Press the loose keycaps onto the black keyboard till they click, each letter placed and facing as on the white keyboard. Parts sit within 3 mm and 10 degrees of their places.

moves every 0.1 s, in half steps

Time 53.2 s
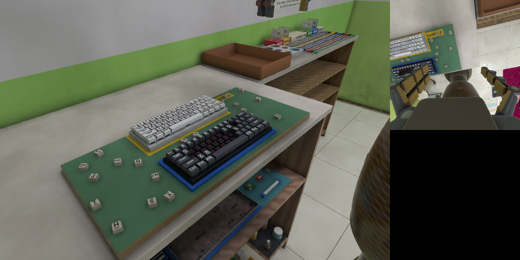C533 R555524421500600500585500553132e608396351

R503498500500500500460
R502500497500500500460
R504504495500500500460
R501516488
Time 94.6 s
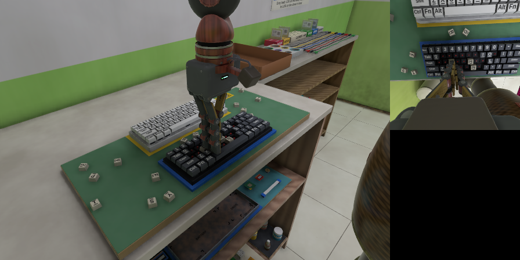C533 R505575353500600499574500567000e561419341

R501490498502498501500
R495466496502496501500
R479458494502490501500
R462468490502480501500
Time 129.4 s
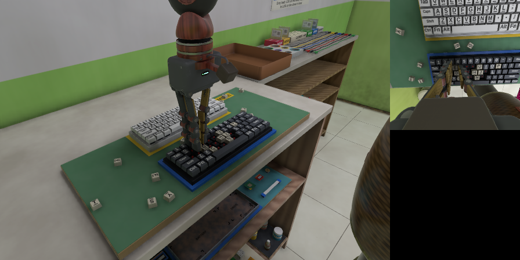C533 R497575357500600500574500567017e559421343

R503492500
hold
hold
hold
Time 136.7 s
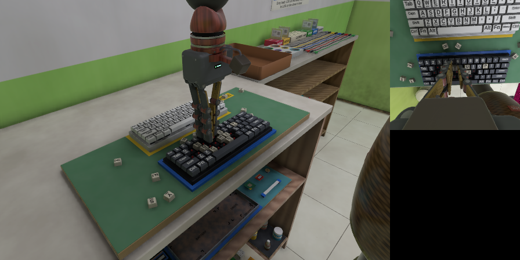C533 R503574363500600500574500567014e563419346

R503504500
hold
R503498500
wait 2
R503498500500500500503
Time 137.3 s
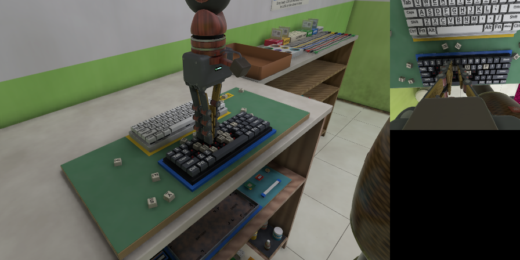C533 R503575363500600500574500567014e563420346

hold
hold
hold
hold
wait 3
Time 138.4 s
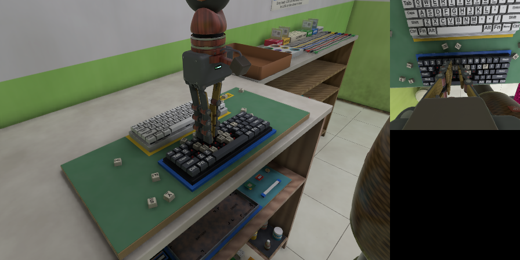C533 R503574363500600500574500567017e563419346

hold
hold
hold
hold
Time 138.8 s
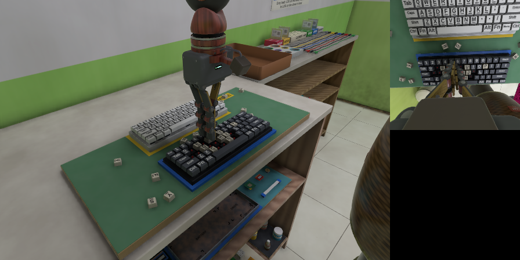C533 R503574363500600500574500567000e563419346

hold
hold
R503508500
R503520500
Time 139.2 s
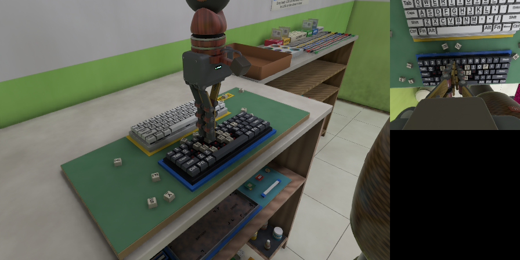C533 R503575363500600500574500567000e562420346

R503524500
R503530500
R503532500
hold
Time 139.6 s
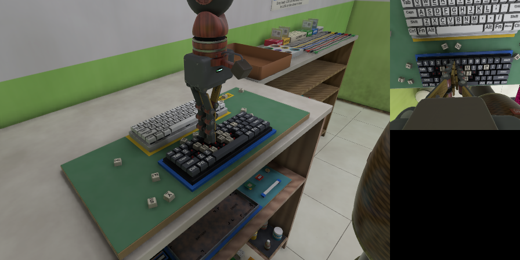C533 R503575363499600500574500567000e561421346

hold
R503524500498500499516
R503512500
R503490502500502497500
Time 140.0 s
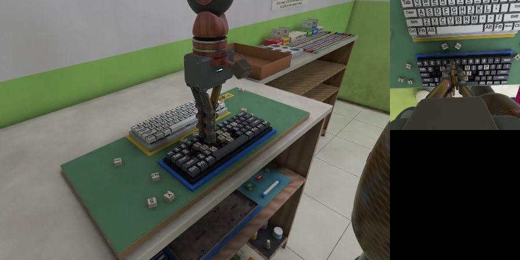C533 R503575363499600500574501567000e562421346

R508466506501506498500
R520460520500520500500
R534468537499534502500
R544482560499546502500
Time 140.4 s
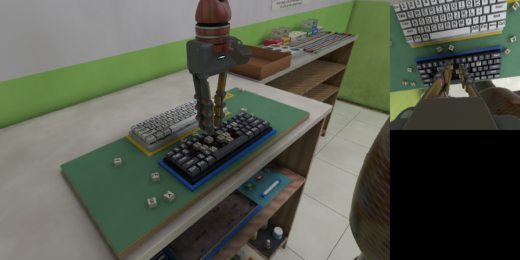C533 R505570366500600500581500558022e567416347

R552492576500554500500
R556498584501558498500
R559498587501558498500
R559498587501558498500
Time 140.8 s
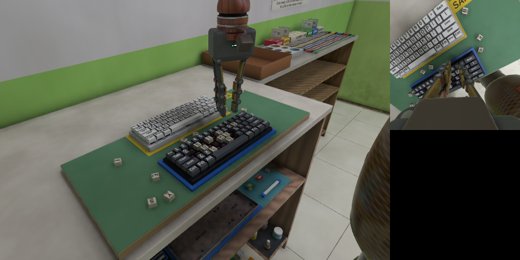C533 R518569386500600499599501516022e573415356

R559498587501558498500
R555504579501556498500
R548514568503552500500
R534530547503540500500
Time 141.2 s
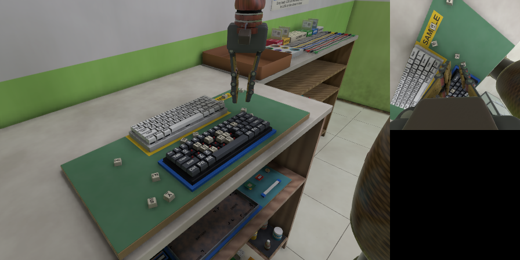C533 R529571403499600499596500474022e578416365

R519540528501524498500
R506534512501512498500
R503524502
R504514498
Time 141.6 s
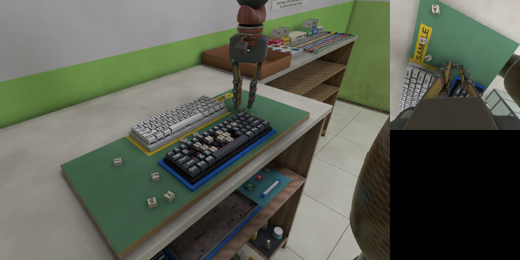C533 R531579407500600499593499462022e575421370

R504508498
R503504500
R503504500
hold
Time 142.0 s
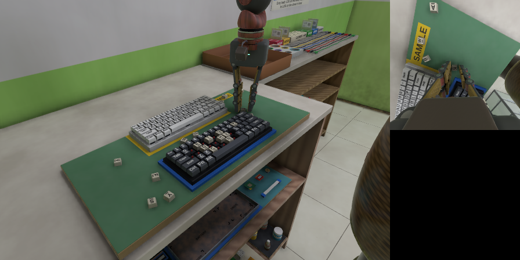C533 R531581407500600500593500462022e575422371

hold
hold
hold
R501496498502500501491
hold
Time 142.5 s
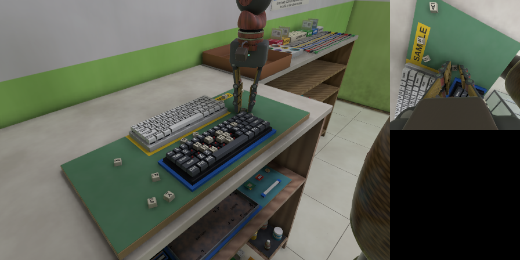C533 R531581407500600500593500462022e575422371

R503498500
hold
hold
hold
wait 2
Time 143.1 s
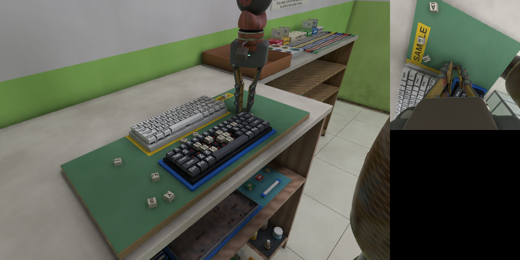C533 R531581407500600500593500463014e575422371

R501488498500496500500
R501476496500490500500
R497456488500472500500
R494444478500450500500
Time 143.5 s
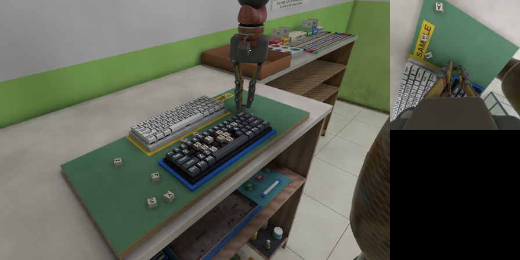C533 R531576406500600500596500472014e576419368

R490450467500430500500
R488468460498418499500
R486486456498412499500
R483494456500412500500
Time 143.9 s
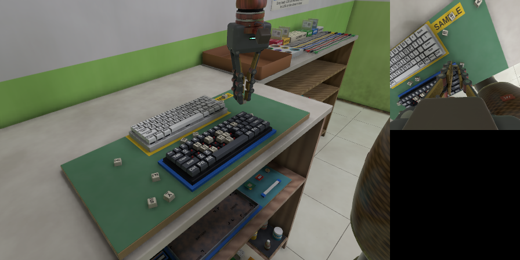C533 R528569399500600500597500523014e578415361

R485498455500412500500
R486496453499412502500
R486496453499412502500
R485498455500412500500
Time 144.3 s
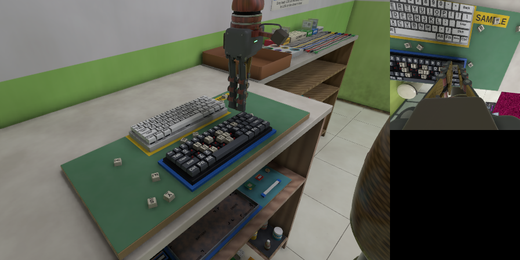C533 R524569388500600500555500583014e577414356

R485498455500412500500
R485496455498412499500
R485496455498412499500
R485496455499414502500
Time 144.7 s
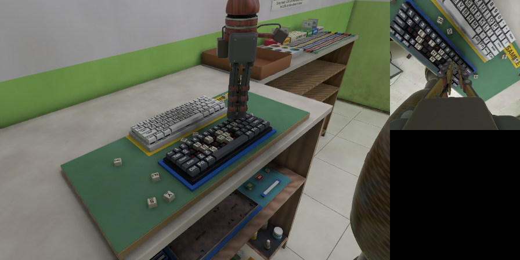C533 R520569378501600500491500600014e574414351

R486498459499416502500
R490498464499422502500
R494506475499442502500
R498512486500462500500
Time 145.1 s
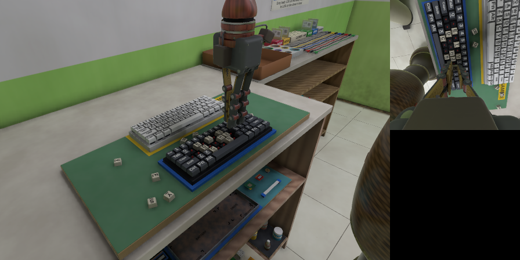C533 R517570370500600500443500582014e573414348

R502514494500482500500
R501512498
R503510500
R503506500
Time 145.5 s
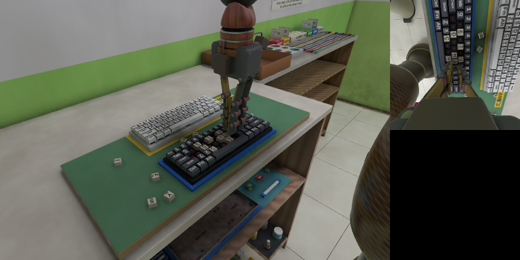C533 R517574369500600500433500575014e571416349

R503504500
R503502500
R503500500
hold
hold
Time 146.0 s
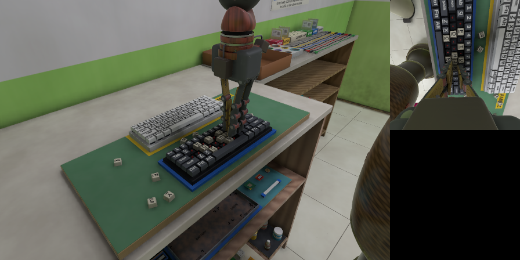C533 R517575369500600500434500575014e570416349

R501498498500498500503
hold
R503498500
R503498500
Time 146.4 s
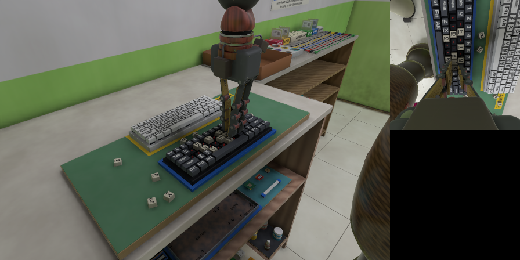C533 R516575369500600500433500574017e570416349

hold
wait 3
R503494500500502500492
R503492500500502500492
R503494500500500500483
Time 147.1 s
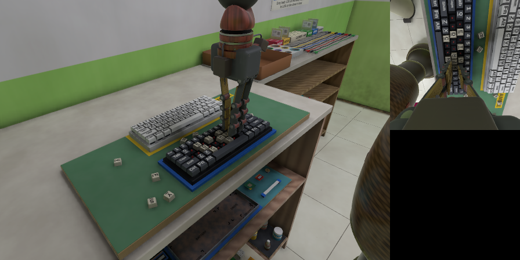C533 R516574369500600500434500575017e570416349

hold
hold
hold
hold
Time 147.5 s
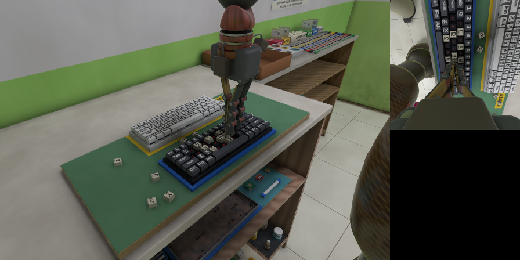C533 R517574369500600500433500575000e570416349

hold
hold
hold
R503508500
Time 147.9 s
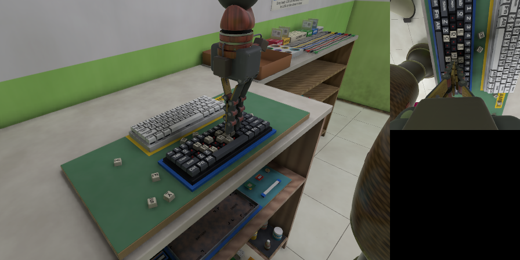C533 R516574369500600500433500575000e570416349

R503518500
R503524500
R503530500
R503532500
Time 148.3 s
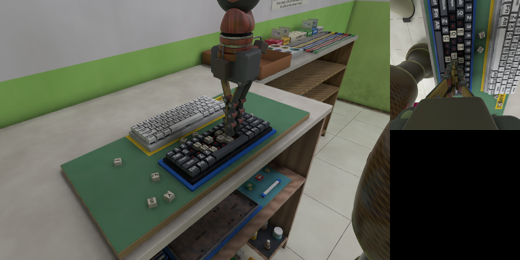C533 R517575369500600500433500574000e568418349

hold
R503534500
hold
R503534500500500503500
hold
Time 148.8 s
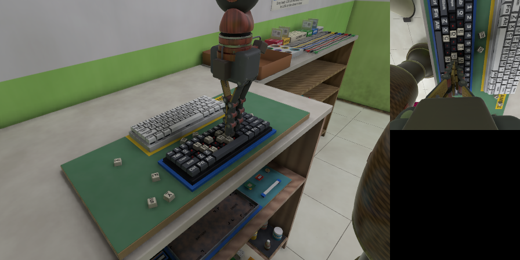C533 R517575369501600500433500574000e568418350

hold
R503524500499500502516
R503512500
R504490501
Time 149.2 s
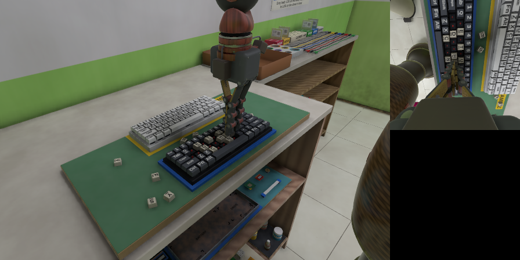C533 R516575369501600500433501574000e568418349

R505466507
R507460523500498503500
R510468543
R509486570500496500500
